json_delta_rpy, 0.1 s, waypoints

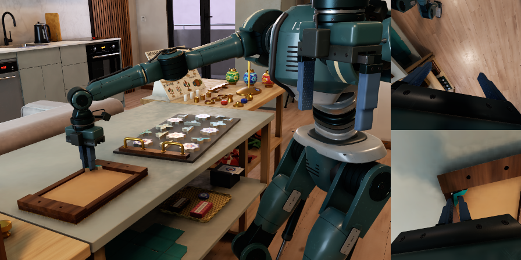R 635 -268 35, -2 -2 -100, -67 74 0, 14. L 357 472 339, 0 0 -100, 0 100 0, 110. Base. Camera 727 906 479, -34 -89 -29, -93 36 -3

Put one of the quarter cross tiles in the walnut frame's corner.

{"right": {"position": {"x": 0.2, "y": 0.0, "z": -1.0}, "rotation": {"roll": 0.4, "pitch": -0.5, "yaw": -0.5}, "grip": 0.16}, "left": {"position": {"x": 0.3, "y": -0.1, "z": 0.3}}, "base": {"forward": -0.2, "left": 0.0, "turn_left": 0.0}}
